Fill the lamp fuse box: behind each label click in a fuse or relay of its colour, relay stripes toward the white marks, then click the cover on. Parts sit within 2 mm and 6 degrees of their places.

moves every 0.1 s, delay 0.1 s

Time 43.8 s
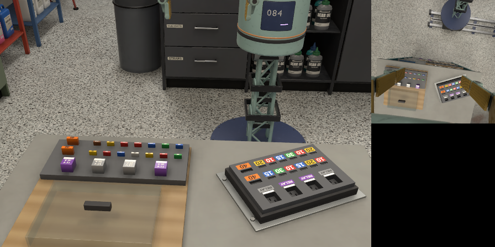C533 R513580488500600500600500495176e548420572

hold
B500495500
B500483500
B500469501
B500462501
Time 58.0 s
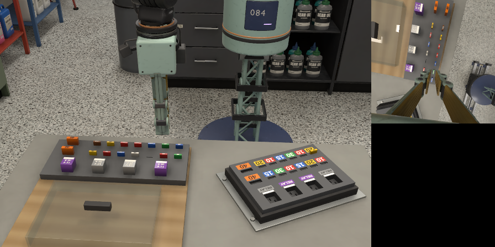C533 R482639462501600500500500600016e515471538

R455511504500503501500
R464514503500502502500
R476513502499501502500
R489512501
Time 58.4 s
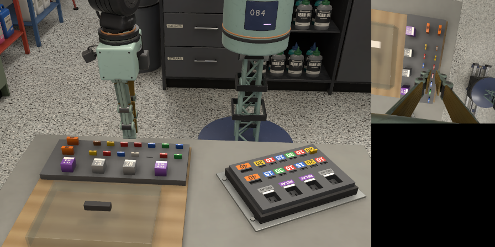C533 R463643464501600501505499600016e503479539

R497508500
R500503500
hold
hold
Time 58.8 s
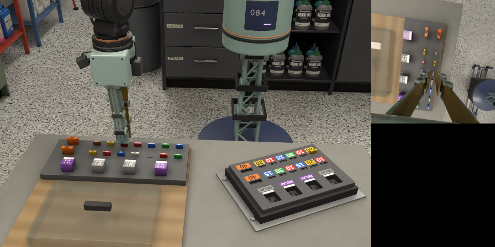C533 R460647464501600500505500600016e501482539

hold
hold
R500506500
R500511500
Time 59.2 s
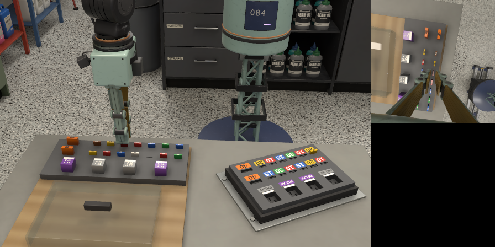C533 R460647464500600500505500600016e501481539

R500511500
R500507500
hold
hold
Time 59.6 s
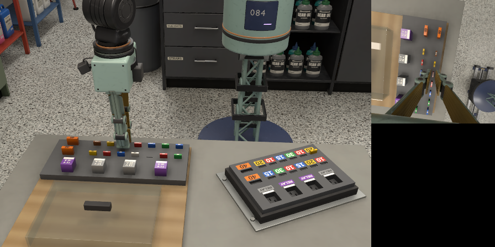C533 R460651464500600500505500600016e500484538

hold
R500499500500501500484
hold
R500500500500500500500
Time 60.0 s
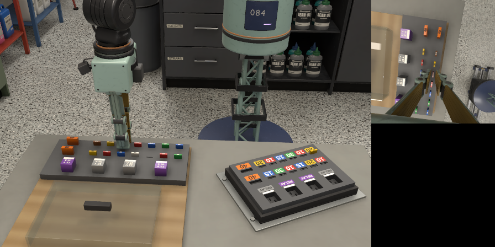C533 R460651464500600500506500600016e500484538

hold
hold
hold
hold
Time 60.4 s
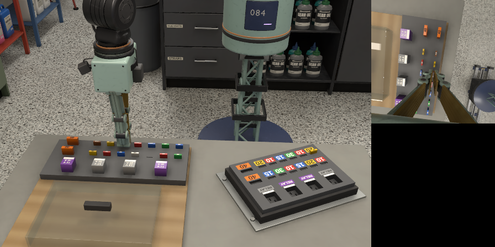C533 R460651464500600500506500600003e500484538

hold
R500490499
R503481499
R517475497500499500500
R533479495
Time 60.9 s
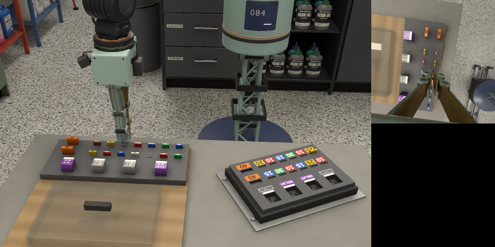C533 R461646464500600499506501600003e501481539

R546483492501498500500
R553487491501496500500
R555492489501495500500
R556494490501495499500
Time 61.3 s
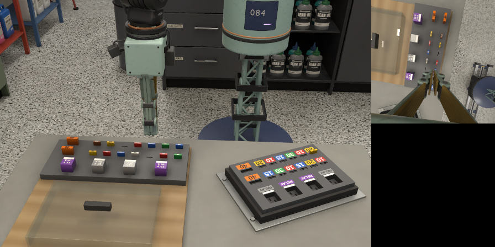C533 R481639460499600499501501600003e513471538

R555495490501494498500
R555495490500493498500
R555497490500493499500
R555498490500493499500
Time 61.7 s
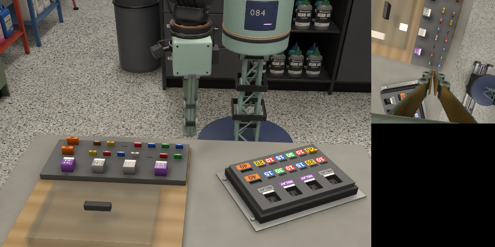C533 R505637456499600500492500600003e528467534

R555498490501492499500
R556499491501492499500
R556499490500492499500
R556500490500492498500
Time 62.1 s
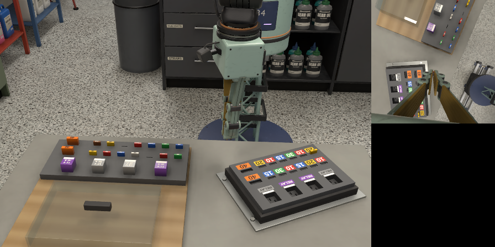C533 R529636452499600500481499598003e544465531

R555501490500493498500
R555503490500494499500
R555503490499494499500
R555504490499494499500
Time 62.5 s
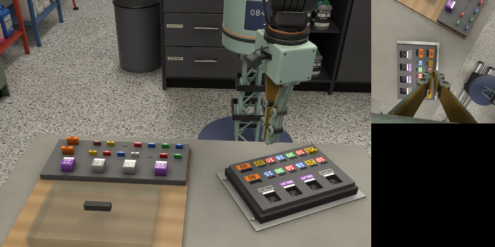C533 R556637448499600500469499595003e563466528

R554506491500495499500
R552509491500496499500
R544512492
R533513494499498498500
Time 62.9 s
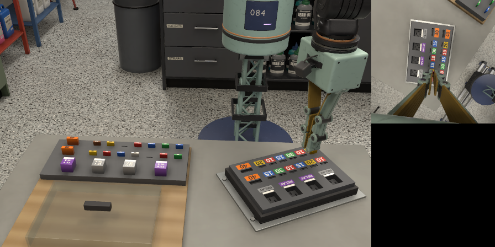C533 R578641444498600501464498593003e578471525

R518512496
R507510499
R501507500
R499502500
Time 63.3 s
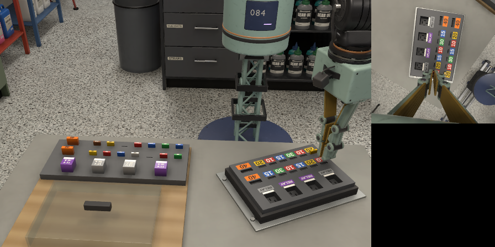C533 R584645443500600500463500593003e580474524

hold
hold
R500503500
R500507500
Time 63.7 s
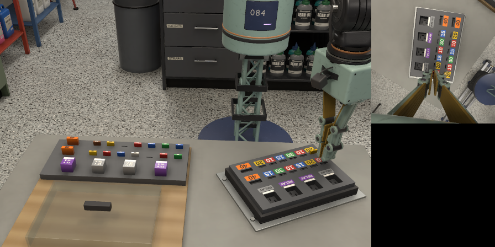C533 R583645443500600500463500593003e580474524

R500508500
R500507500
R500507500
R500510500
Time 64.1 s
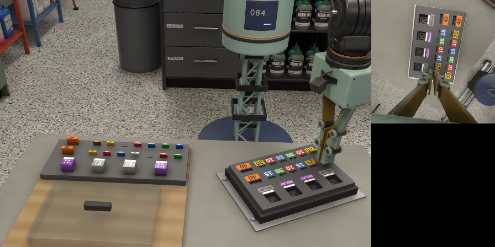C533 R583648443500600500463500593003e580476523

R500512500
R500514500
R500513500
R500512500
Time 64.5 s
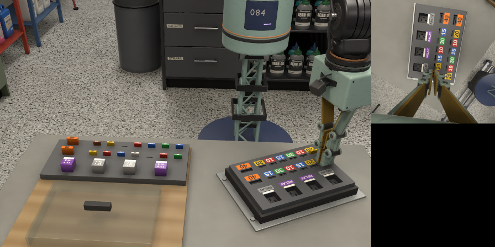C533 R583649443500600500463500593003e580477522

R500506500
R500500500
R500499500
hold
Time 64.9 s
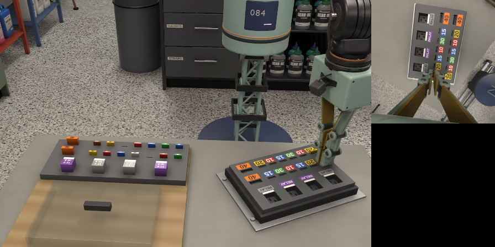C533 R583649443500600500463500593003e580477523

hold
R500499500500500500510
hold
hold
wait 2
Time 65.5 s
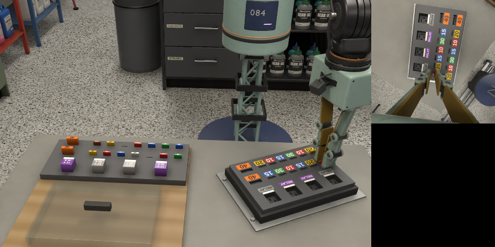C533 R583648443500600500463500593016e580476523

hold
R500496500
R500488500
R492482502
R477480504500501500500
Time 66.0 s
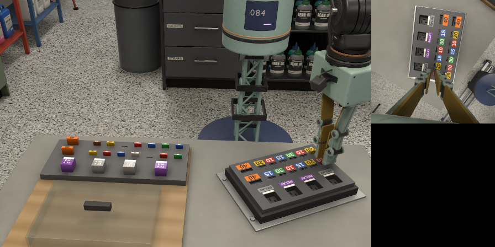C533 R582644444500600500463500593016e579473524

R462484507501502500500
R453489509501503500500
R449492510501504500500
R448494510500505500500
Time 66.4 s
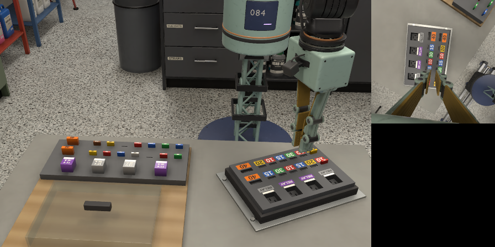C533 R566639446500600500466500594016e571468527

R448496509500506500500
R449497509501506501500
R448498509501507501500
R449499510500507501500
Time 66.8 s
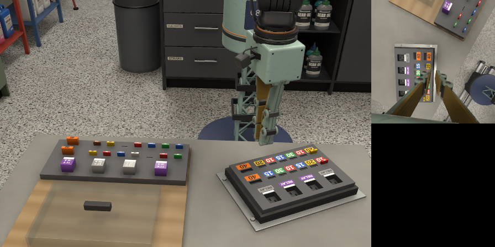C533 R544637450501600500474500597016e556466529

R448499510500508501500
R448500509501508501500
R449501509501508501500
R449502510500508501500
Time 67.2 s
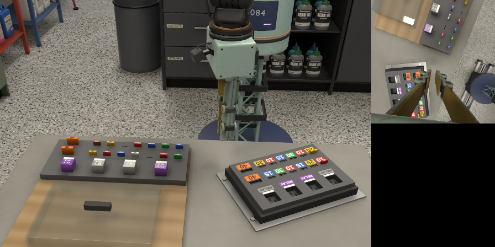C533 R521637454501600500486500599016e541466532

R449502510500507501500
R448503510500507501500
R448505509500507502500
R448505510500506502500
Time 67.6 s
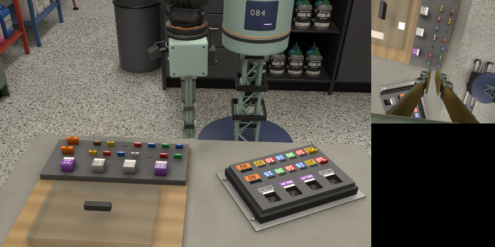C533 R499638458501600500497500600016e527468535

R450507510500505501500
R451509509500504501500
R457511508500503501500
R465513506500502502500
